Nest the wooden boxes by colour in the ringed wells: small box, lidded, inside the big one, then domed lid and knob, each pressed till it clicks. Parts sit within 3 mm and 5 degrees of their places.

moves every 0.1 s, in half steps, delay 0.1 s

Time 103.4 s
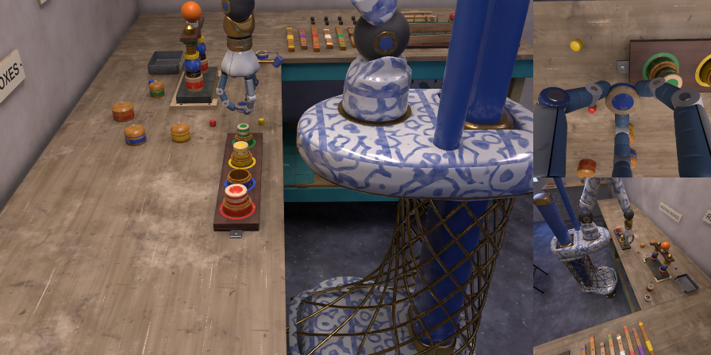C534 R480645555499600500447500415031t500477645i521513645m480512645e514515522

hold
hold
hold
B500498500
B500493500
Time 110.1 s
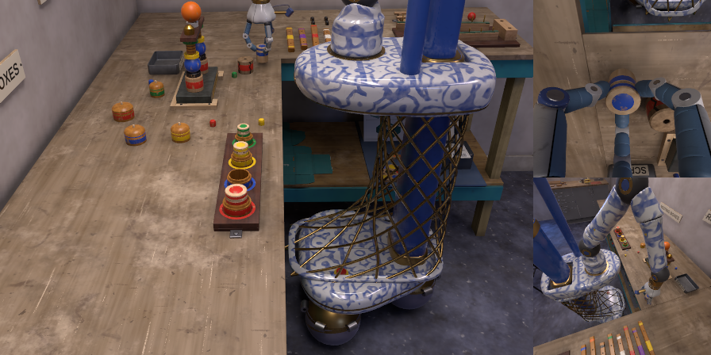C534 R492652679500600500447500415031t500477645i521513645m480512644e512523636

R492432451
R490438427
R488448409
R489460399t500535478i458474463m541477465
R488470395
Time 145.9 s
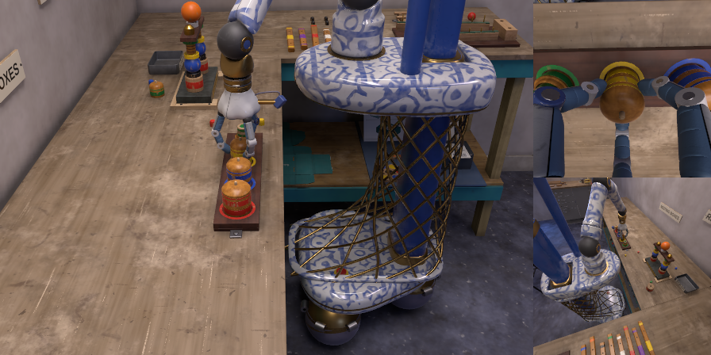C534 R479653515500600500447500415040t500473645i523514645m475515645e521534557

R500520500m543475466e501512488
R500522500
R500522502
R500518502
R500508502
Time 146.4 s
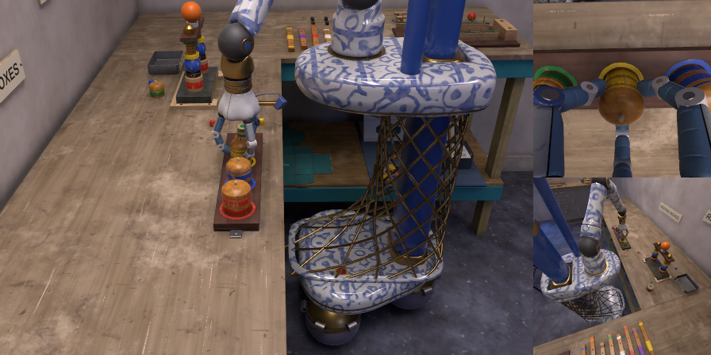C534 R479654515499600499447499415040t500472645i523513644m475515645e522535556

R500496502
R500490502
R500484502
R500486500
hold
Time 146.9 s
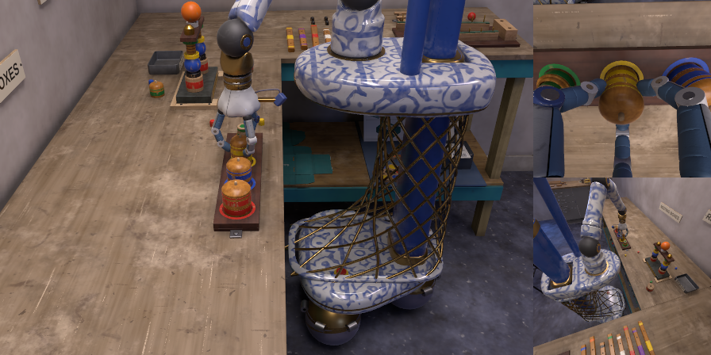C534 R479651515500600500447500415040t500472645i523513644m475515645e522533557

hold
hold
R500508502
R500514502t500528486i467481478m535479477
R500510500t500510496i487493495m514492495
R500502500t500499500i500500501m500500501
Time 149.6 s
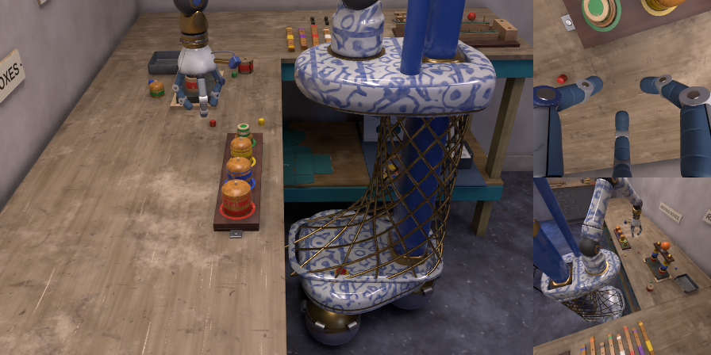C534 R453636539500600500425500434051t500466646i529516646m472516646e514529570

R421506569500524500500i501501500e457526513
R425508569500524502500
R425508571500524502500
R428510575500524502500
R432512578500524502500
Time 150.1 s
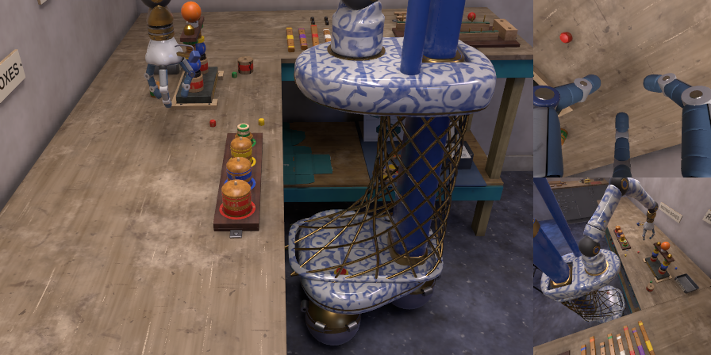C534 R430638561500600500411500454055t500464647i531518647m470518647e499538577

R439512581500524500500
R445512585500522500500
R452514590500524502500
R460516591500524502500
R469516596500522502500
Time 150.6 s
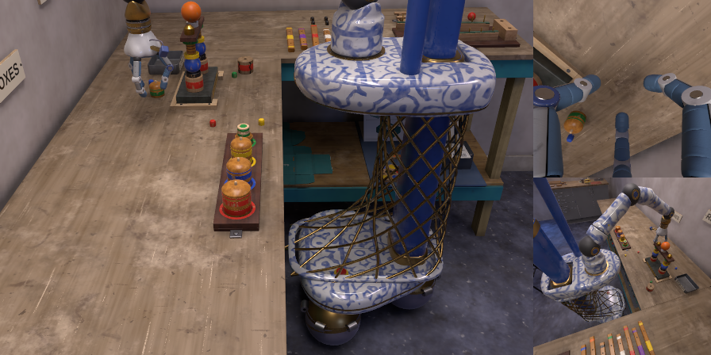C534 R416642582501600500404501474055t500464647i531518647m470518647e489545585

R479516599500522502500
R487516600500522500500
R495518599500520500500
R503518594500518502500e490508533
R507516580500516500500e493508527
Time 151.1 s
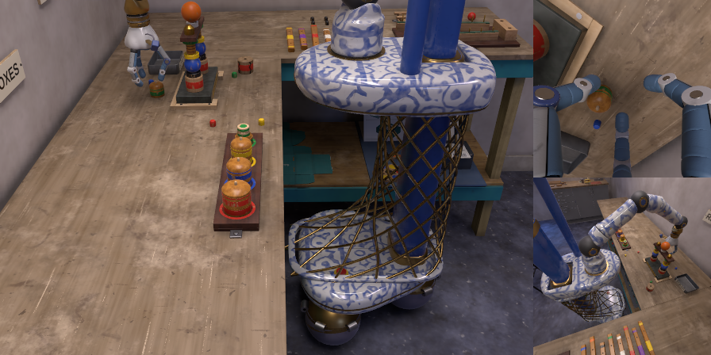C534 R410647612500600500400500496055t500464647i531518647m470518647e483550599

R508514553502510500500
R506512532502506500500
R504506514
hold
hold
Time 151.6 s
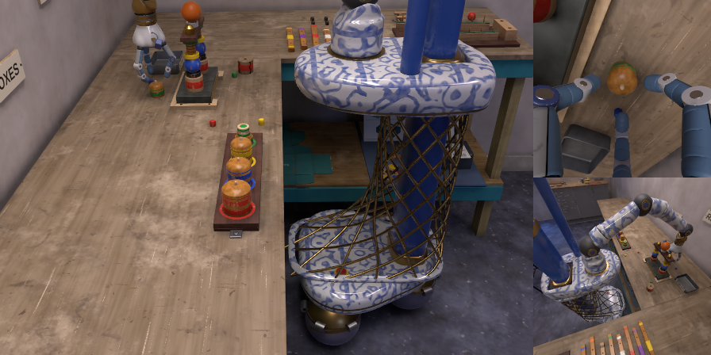C534 R412650623500600500400500504055t500464647i531518647m470518647e482551603

hold
hold
R500518500
R498536500
R498544500
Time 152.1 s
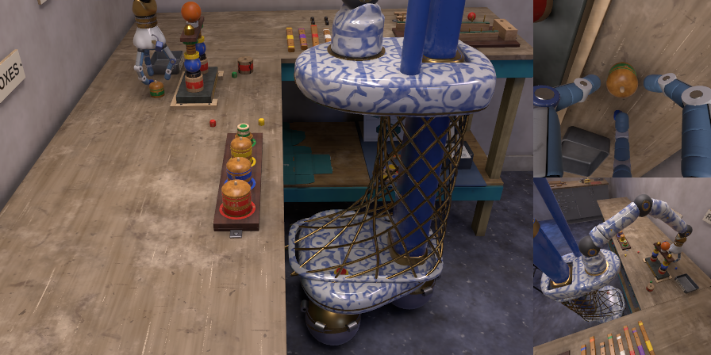C534 R412653623500600500400500503055t500464647i531518647m470518647e482552602

R500542500
R500530500
R500518500
R500508500
hold
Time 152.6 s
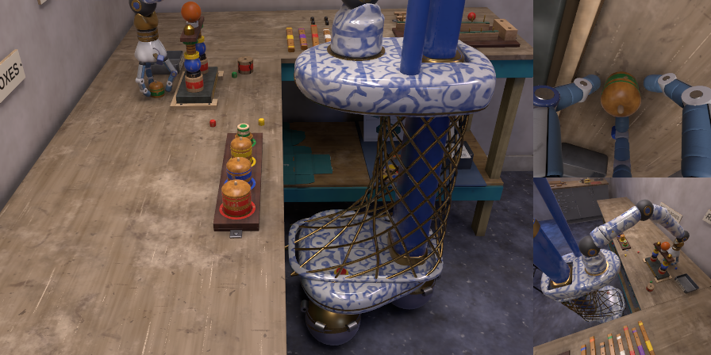C534 R412662623500600500400500503055t500464647i531518647m470518647e479557603

hold
Rt500506500i495497500m505497500
Rt500511500i491494500m510494500
Rt500512500i490494500
Rt500510497i488493496m512493496
Rt500522489i472484483m528484483
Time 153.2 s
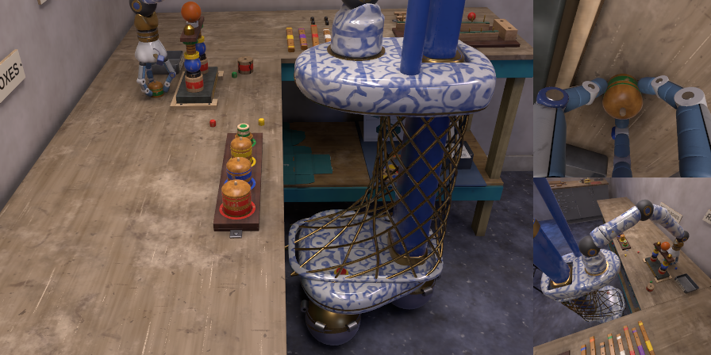C534 R412662623500600500400500503039t500473647i525514647m476514647e479557603

Rt500534479i459476467m541477467
R500494496t500534479i459477467m541477466
R499480488500498500500t500535478i457476464m542476464
R498468468500492500500i457476463m542476463
R495458438500486502500i457475463
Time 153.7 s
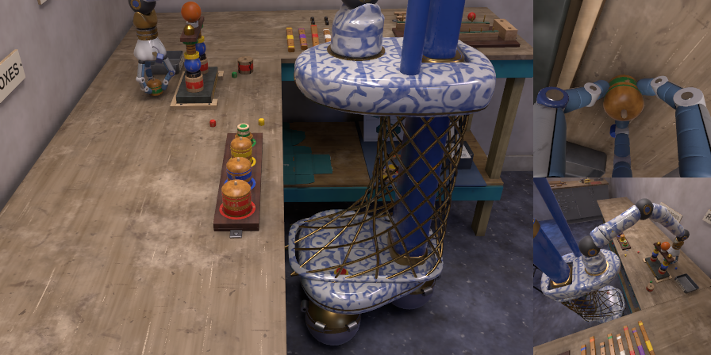C534 R412659621500600500400500502035t500476645i523513646m478513646e480556602

R498458414500482500500
R505462405500480500500
R513468404500476500500
R525470403500474500500
R537474403500474498500
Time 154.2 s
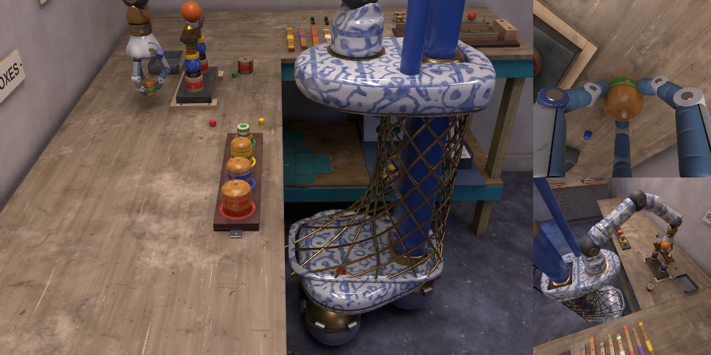C534 R413649596500600500402500482035t500476645i523513646m478513645e485549592

R548476408500472498500
R559478417500470500500e544458461
R570480422500470500500e550456464
R577484429500472498500e551456472
R583486434500472498500e552456478
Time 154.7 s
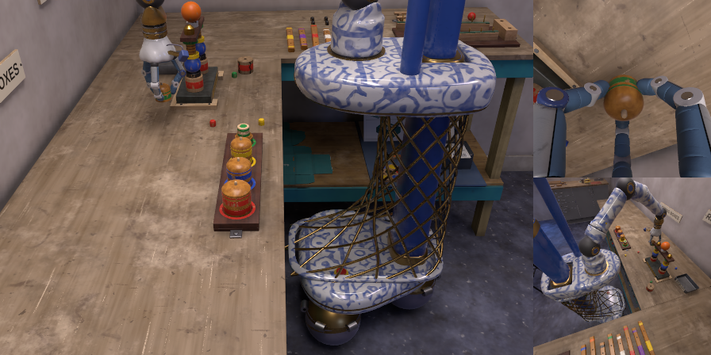C534 R431642571499600501411500454035t500476645i523513646m478513645e499535580

R586486440500472498500e555458484
R588488442500472498500
R592490443500472498500
R591492447500474498500
R589496448500474498500
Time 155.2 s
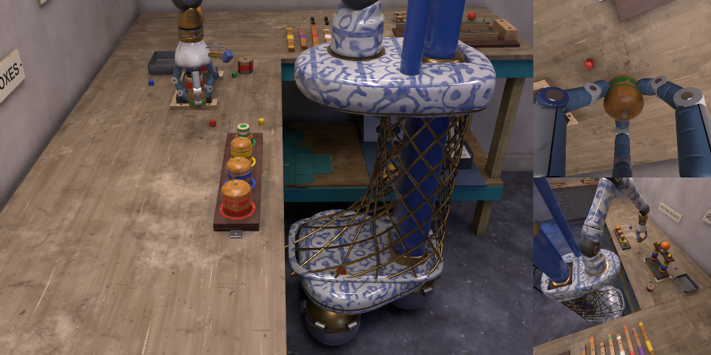C534 R453640556499600500425500434035t500476645i523513646m478513645e512526577

R590498444500472498500i456476463m543476463
R584502446500472498500
R577510449500474498500
R558514459500482500500
R533516474500490500500
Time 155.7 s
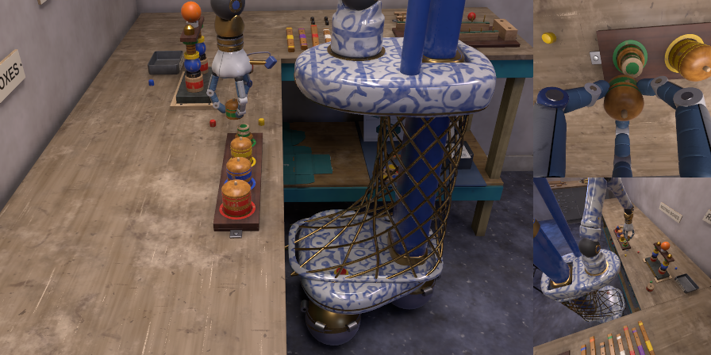C534 R477641540499600500445500416035t500476645i523513646m478513645e524521573

R515512488500494498500
R504506496
hold
hold
hold
R500508502498500500500
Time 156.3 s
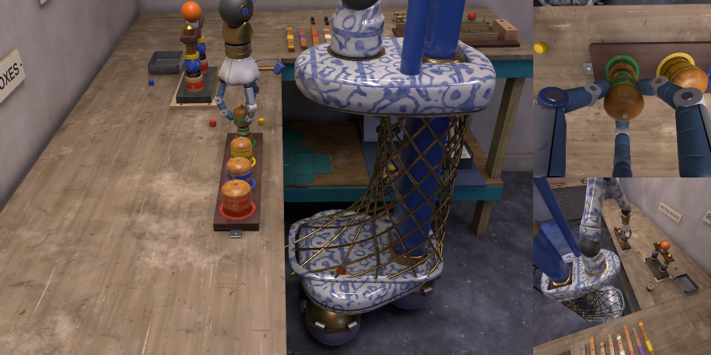C534 R479643538500600500447500415035t500476645i523513646m478513645e524522572

R502516504496500500500
R502522504
R500526502
R500526500
R500522500
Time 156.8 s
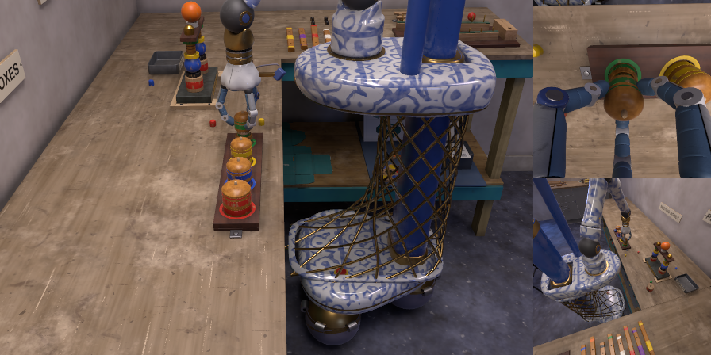C534 R479648539500600499447499415035t500476645i523513646m478513645e522523571

R500516500
R500514500t500533480i456476462
R500514500
R500514502
R500516502
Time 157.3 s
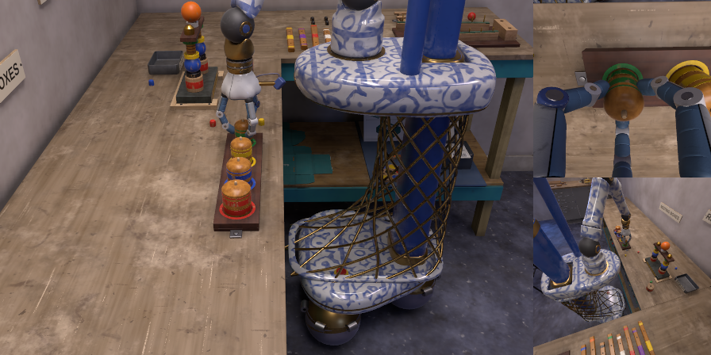C534 R479653538500600498447499415035t500476645i523513645m478513645e520526569

R500520500
R500522500t500534478i457475464m542475464
R500522500
hold
hold
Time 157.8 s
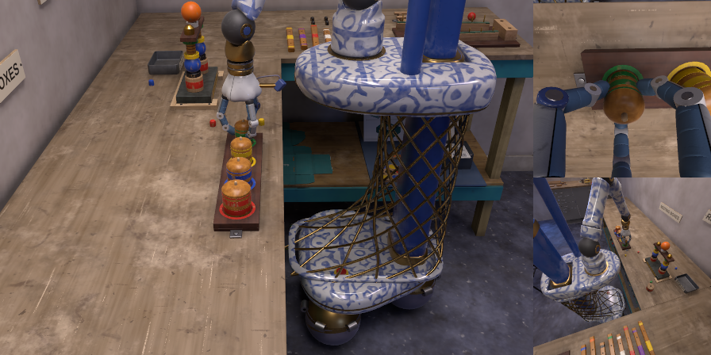C534 R479654538500600498447498415035t500476644i523513645m477511645e519526569

R498506500
R498494500
R498488500
R500482502
Re512494497
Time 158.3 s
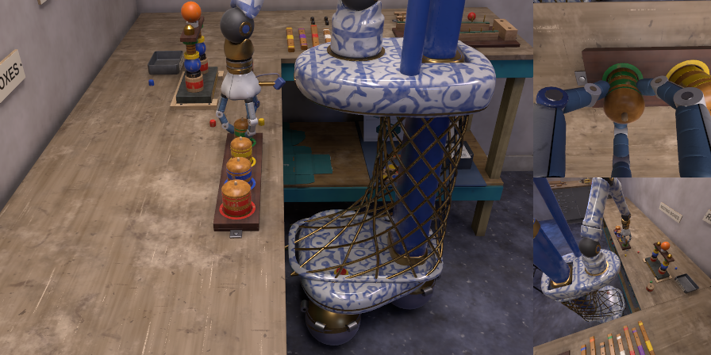C534 R479651539500600498447499415035t500477644i523513645m477511645e520525570

R500496500
hold
R500498500
R500500500
R500508500
R500514500t500526486i465480476m536481476
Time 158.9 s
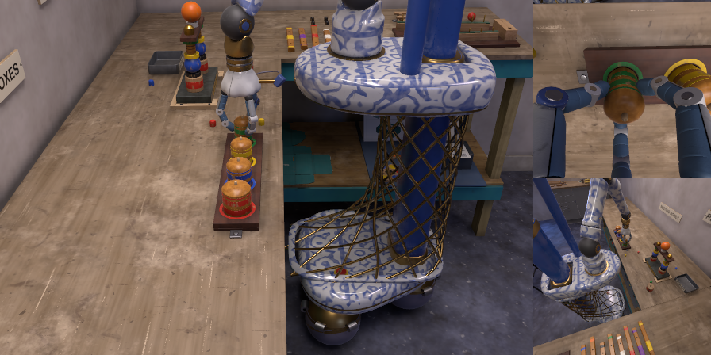C534 R479651538500600498447499415035t500477644i523513645m477511645e521525569

R500510500t500510496i486492494m514493494
Rt500499500i500500501m500500501
Rt500499500i501500500m499500500
Rt500499500i501500500m499500500
Rt500499499i501501499m499501499
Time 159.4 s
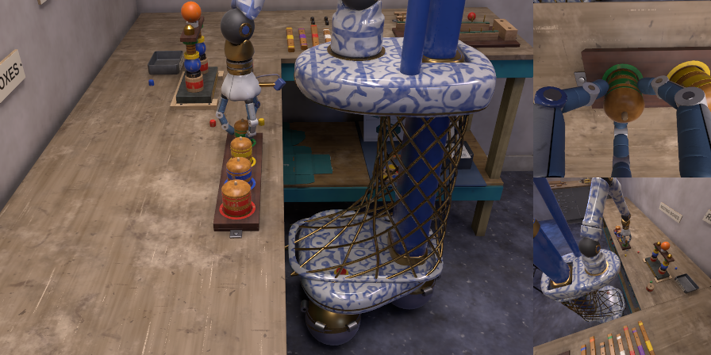C534 R479653538500600498447499415040t500474645i525514646m474512647e520526568

Rt500495500i504503499m496503499
Rt500492501i505503500m495505500
Rt500492502
Rt500495502
R500498500t500497501i503501501m498502501
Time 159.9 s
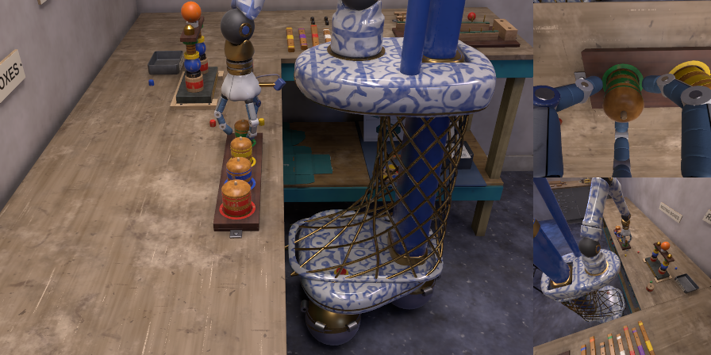C534 R479653538500600498447499415053t500466646i530517646m470517646e520526568

R500484500
R500466502
R500446504t500499500
R499432512500504500500t500503500i497499500m503498500
R496436537500512500500t500509500i492496500m508496500
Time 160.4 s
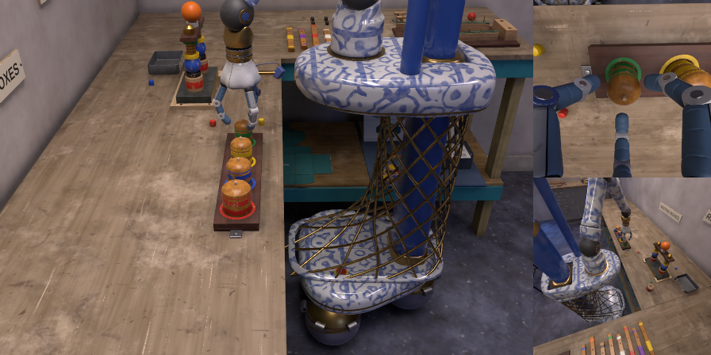C534 R479644539500600498447498415057t500463647i532518647m468518647e523522571

R494452567502518500500t500512500i489494500m511494500
R492470589502524500500t500506500i495497500m505497500
R491486600502528500500t500511496i486492494m514492494
R490498606502530498500t500502500i498499500m502498500
R488504606500532498500t500506498i492495497m509495497
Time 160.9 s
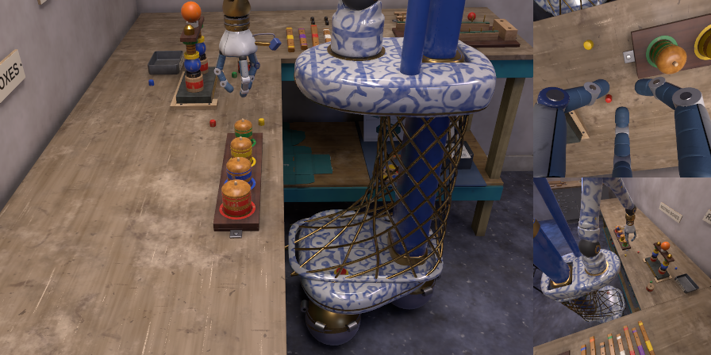C534 R477635564500600499428499431025t500478645i518510644m483510644e529513587

R488508604500530500500t500517492i479488488m521488487
R490512606502530500500t500500501i499500500m501500500
R490516606502530500500t500509497i489494495m511494495
R490518604502530500500t500489505i512508507m487508507
R490520604502530500500t500493503m490506505
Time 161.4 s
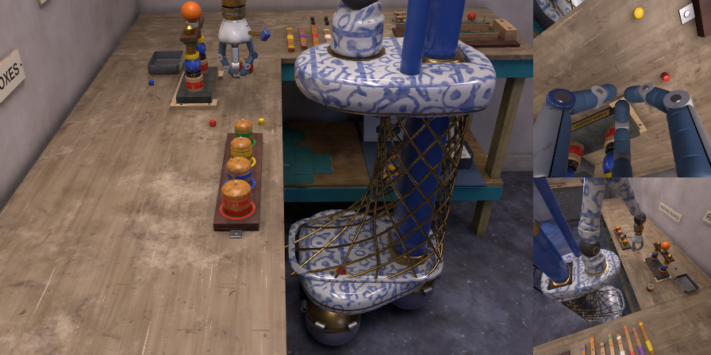C534 R474638591500600498412499452006t500486643i509505641m492505641e527512594

R488522604502530500500
R490524604502530500500e464514518
R489524602502530500500i502501501
R489526602502528500500
R488528604502528500500
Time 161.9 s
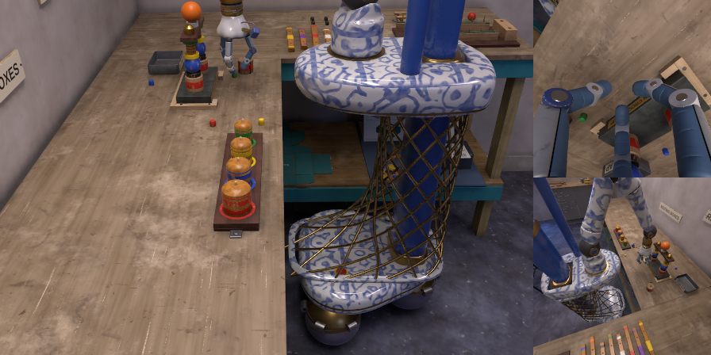C534 R471645623500600499402500482029t500477647i519511647m481511646e515516603

R489528602502530502500
R491530600502530502500
R490530592502526500500
R491530580502522500500
R494526555502516500500
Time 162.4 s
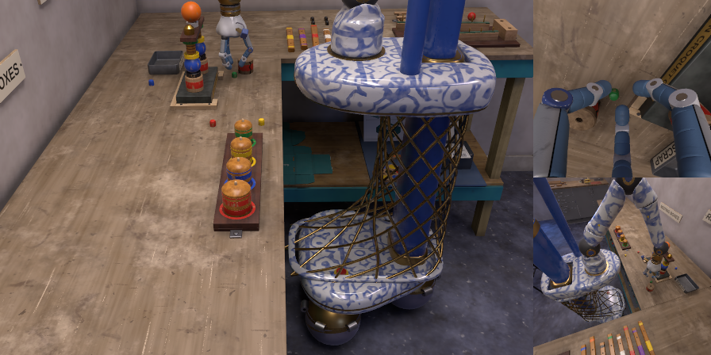C534 R469653647500600500400500506029t500477647i519512647m481511646e505523614

R498518532500508502500
R499508512500504502500
R500502502
hold
hold
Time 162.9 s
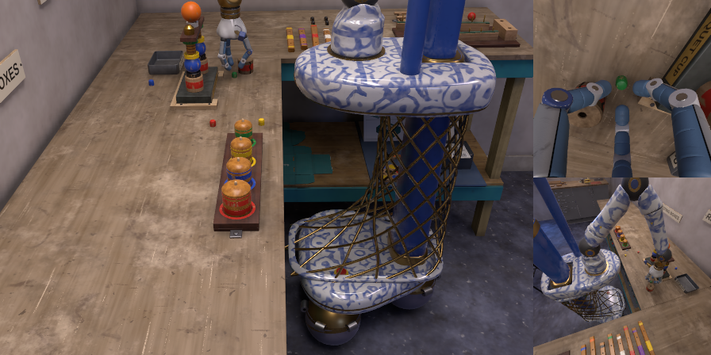C534 R469656653500600500401500512029t500477647i519512647m481511646e501527619

R500510500
R500524500
R498528500
R500526500
R502520500
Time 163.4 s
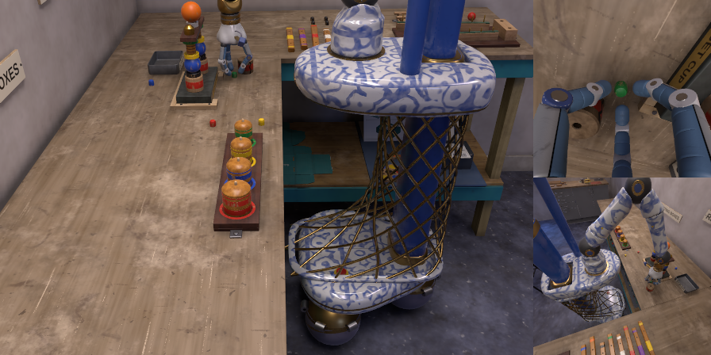C534 R469662653500600500401500512029t500477647i519512647m481511646e498530621

R500512500
hold
hold
Rt500503500i498498500m502499500
Rt500508500i493495500m507496500
Rt500504499i497498499m502498499
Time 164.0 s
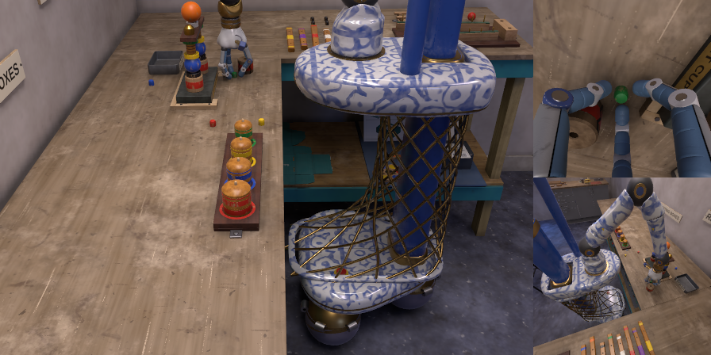C534 R468664653500600500401500512024t500480647i518510647m483510647e497531622

Rt500508497i488493495m511493495
Rt500515492i480489488m520488488
Rt500520489i475486483m525486483
R500498500i478488485m523488485
R501486494500498500500
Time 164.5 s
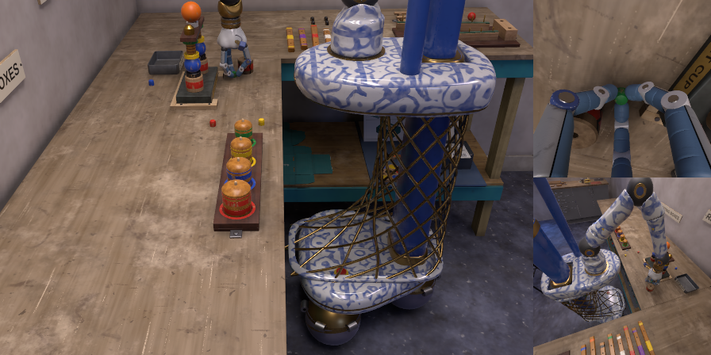C534 R468664653500600500401500512011t500486645i511506644m488506644e497531622

R502472484500494500500
R503458457500488500500t500517491m522487485
R508452431500480498500e536462442
R510454412500476500500
R509460404500472500500
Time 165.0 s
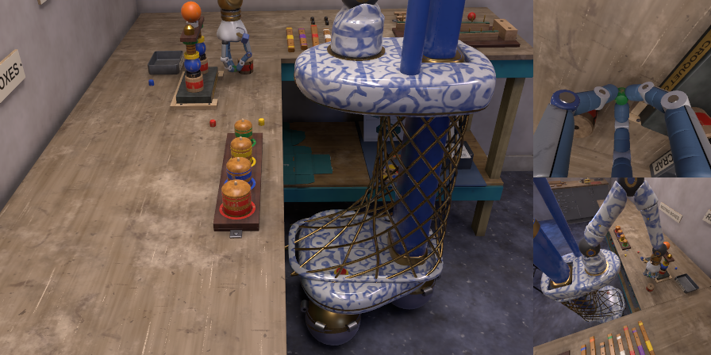C534 R470653639499600500400499498011t500486645i511506644m488506644e506522611

R509466402500472498500
R511470398500472498500
R511474398500472500500
R511476398500470500500
R511478398498470498500
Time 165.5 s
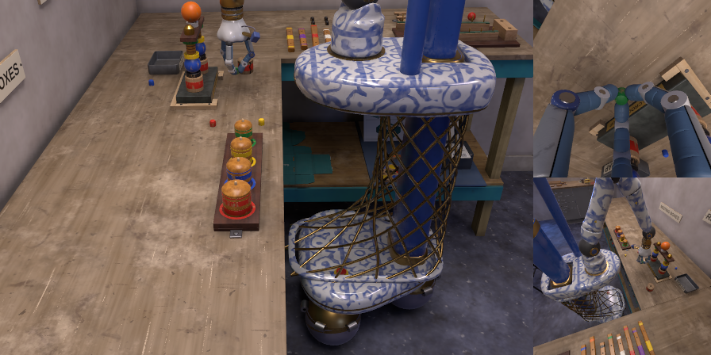C534 R472645613499600501404499473011t500486645i511506644m488506644e516516600

R510480396498470498500
R508482396500472500500
R510482396500472500500
R510484396498470498500
R510486396498470498500e516502466
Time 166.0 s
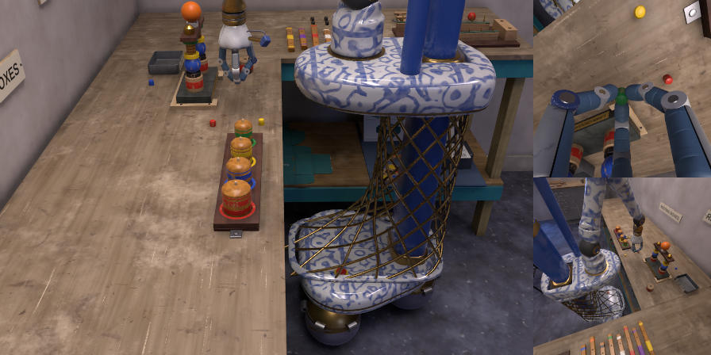C534 R475640584500600501415500447011t500486645i511506644m488506644e525513591

R508488396498470500500
R510490394498470500500
R510494396498470500500
R511496398500470500500
R509502404500472500500
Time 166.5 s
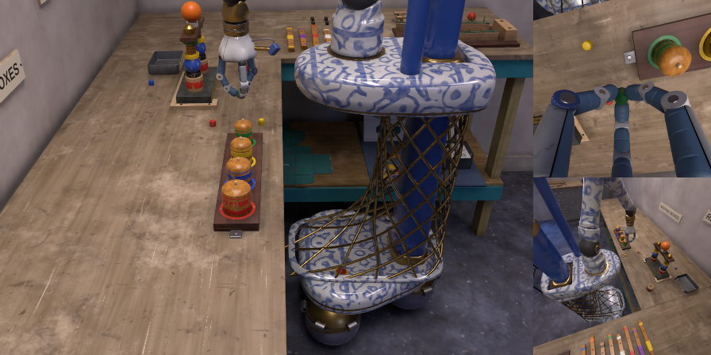C534 R478637552500600501436501423011t500486645i511506644m488506644e528516579

R507508417498476500500
R506512443498484498500
R503514470498492500500
R501510488
hold
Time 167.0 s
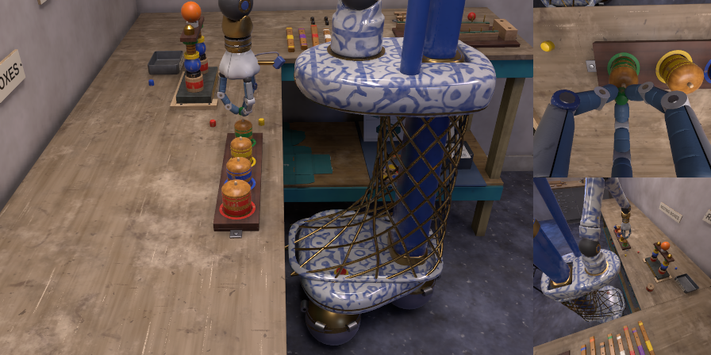C534 R479640538500600501447501415011t500486645i511506644m488506644e526520573

hold
hold
R500506502
R502512502
R500514500
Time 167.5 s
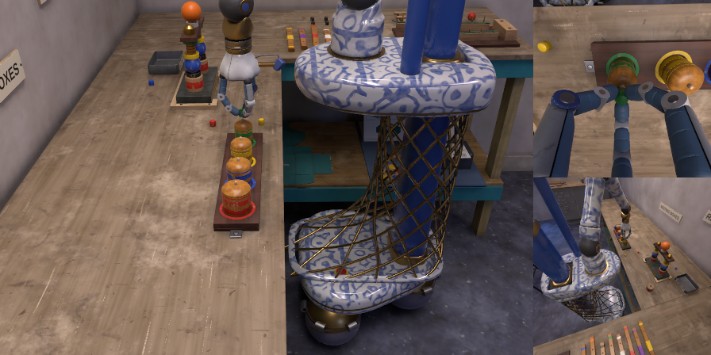C534 R479641538500600500447500415011t500486645i511506644m488506644e526521572

R500514500
R500514500
R500514500
R500516500
R500520502
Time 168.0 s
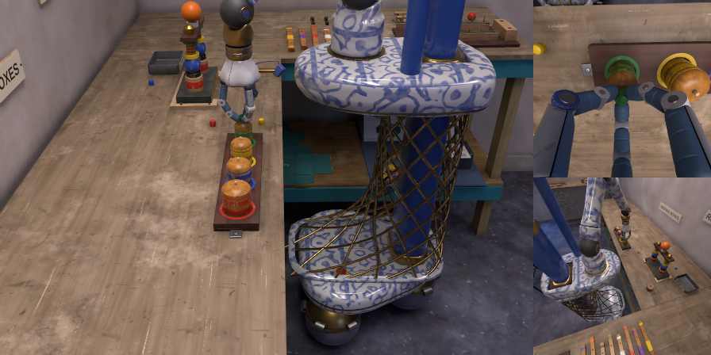C534 R479644538500600500447500415010t500486645i511506644m488506644e524522571

R500522502
R500522502
hold
R500520502
R500510502
R500498502
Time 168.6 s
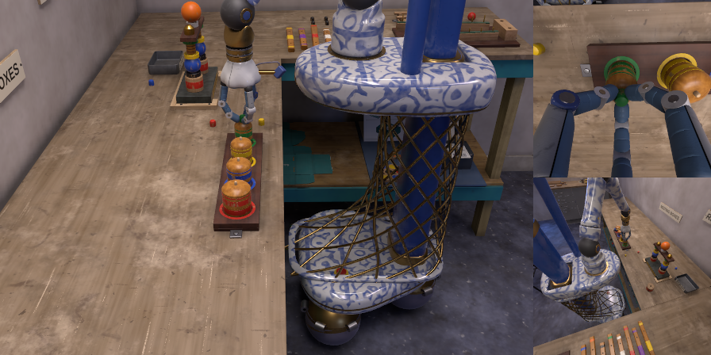C534 R479645538499600500447499415010t500486645i511506644m488506644e524522571

R500488502
R500482502
R500484500
hold
hold
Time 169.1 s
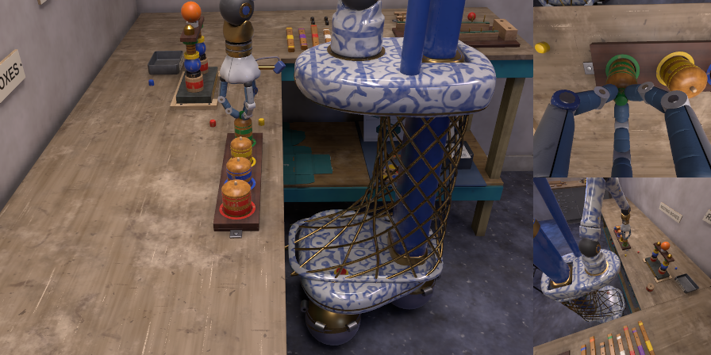C534 R479642538500600500447500415011t500486645i511506644m488506644e525521572

hold
hold
R500510500e501506488
R500516498t500514493i483491490m518490489
R500510498t500505498i494497497m506496497
R500504500t500499500i501500500m499500500
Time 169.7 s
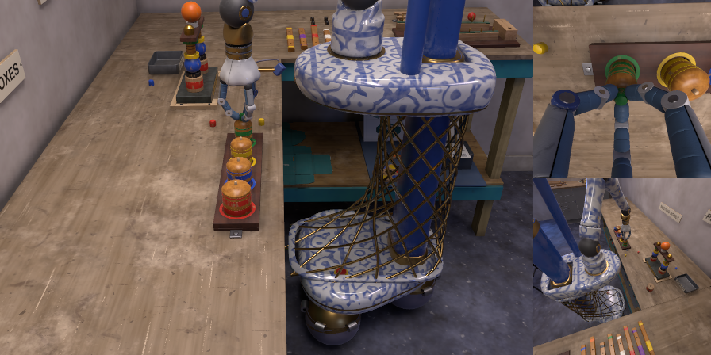C534 R479644538500600500447500415011t500486645i511506644m488506644e525522570

Rt500499500i501501500m499501500
Rt500498500i501501500m499501500
Rt500498500i501501500m499501500
Rt500496500i503502500m497502500
Ri503502499
hold
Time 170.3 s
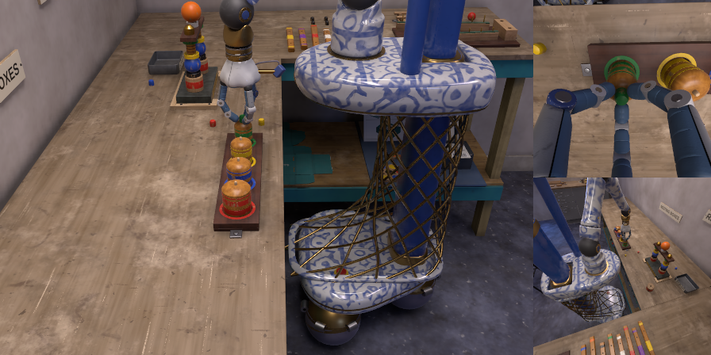C534 R479644538500600500447500415019t500481646i514508645m485508645e525522570

Rt500498500i503502501m498502501
R500496500t500496500i505503502m496503501
R500482502i505503502m496503501
R503468506t500497501m496502501
R508460521500496500500
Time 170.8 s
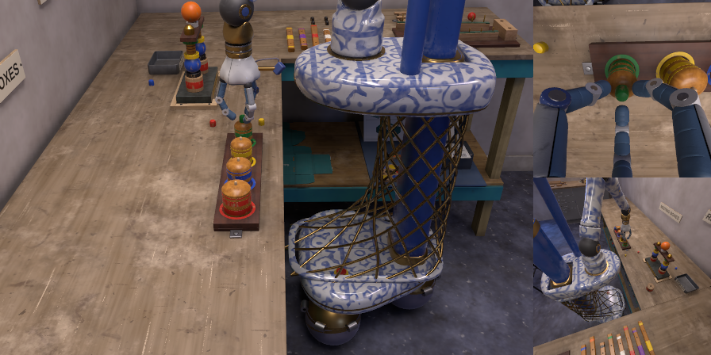C534 R479642538500600500447500415030t500476646i520511646m480511646e525521571

R513462541500492500500t500501501i500500501m500500501
R519488564500490500500t500504498i494497498m506497498
R525520580502488500500t500501500i499500500m501499500
R526544584502488500500
R528560583500488498500t500499501i502501501m498501501
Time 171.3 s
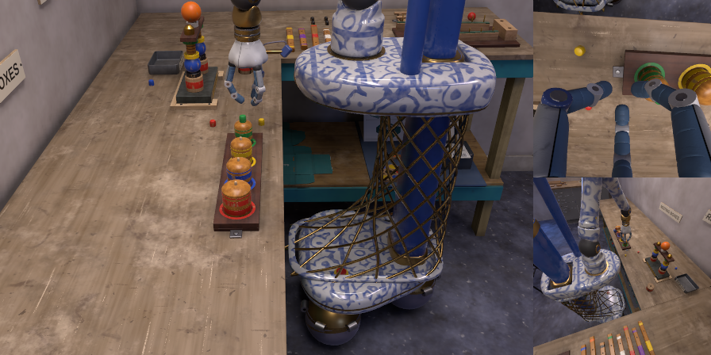C534 R485641556499600500456500410028t500477646i519511646m481511646e529515582

R524564574500488498500
R519562560502490500500
R512546539
R506530521500498500500
R503514510500498500500
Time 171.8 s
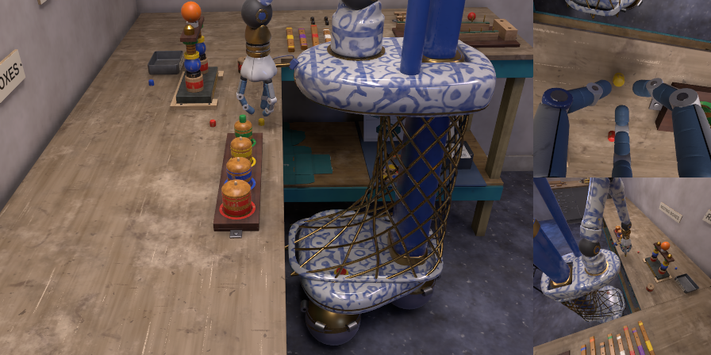C534 R490655570500600500462500407029t500477647i520511646m480511647e521518583

hold
hold
hold
R498512498
R498524498
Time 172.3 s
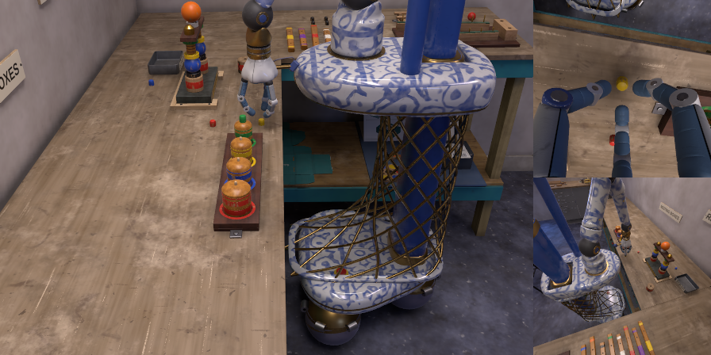C534 R490657571500600500463500407029t500477647i520511646m480511647e519519583

R498528500
R500524500
R500518500
R500512500
R500506500
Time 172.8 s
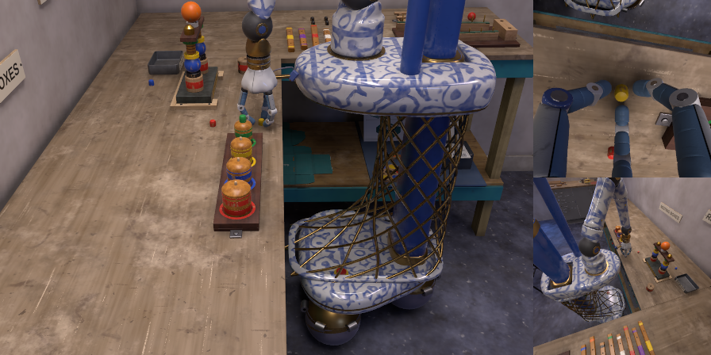C534 R489663570500600500463500407029t500477647i520511646m480511647e513523580

hold
hold
Rt500506500i496498500m505498500
Rt500511500i491495500m510495500
Rt500503499i496498499m504498499
Rt500510496i487493494m513492494
